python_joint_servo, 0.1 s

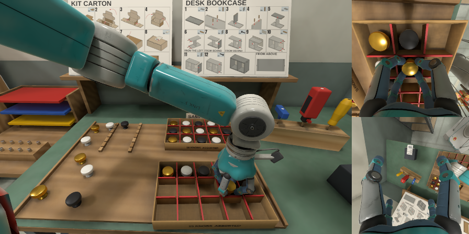R joints 128 21 -92 58 -71 105 147, 496 -43 569, 24 -34 -91, 4 94 -34, 126, tips 0 -73 123, 72 0 123, 0 72 123, -72 0 123. L joints 56 23 -79 81 -119 73 -27, 416 81 49, 0 -1 -100, -13 -99 1, 29, tips 0 21 124, 23 0 124, 0 -21 123, -20 0 123. Torso joints 591. Base. Head 37 32. Camera 148 54 407, 68 51 -53, 60 -80 0
right.servo_j([2.232, 0.366, -1.610, 1.005, -1.247, 1.829, 2.563])
right.gripper.move(0.126)
right.move_thumb(0.000, -0.073, 0.123)
right.move_index(0.072, 0.000, 0.123)
right.move_middle(0.000, 0.072, 0.123)
right.move_ring(-0.072, 0.000, 0.123)
left.servo_j([0.982, 0.399, -1.386, 1.406, -2.071, 1.282, -0.467])
left.gripper.move(0.029)
left.move_thumb(0.000, 0.021, 0.124)
left.move_index(0.023, 0.000, 0.124)
left.move_middle(0.000, -0.021, 0.123)
left.move_ring(-0.020, 0.000, 0.123)
torso.move(0.591)
base.move(0.000, 0.000, 0.000)
head.move(0.647, 0.560)

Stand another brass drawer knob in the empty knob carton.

left.servo_j([0.981, 0.401, -1.386, 1.406, -2.072, 1.280, -0.468])
left.gripper.move(0.014)
left.move_thumb(0.000, 0.019, 0.123)
left.move_index(0.020, 0.000, 0.123)
left.move_middle(0.001, -0.019, 0.122)
left.move_ring(-0.018, 0.000, 0.122)
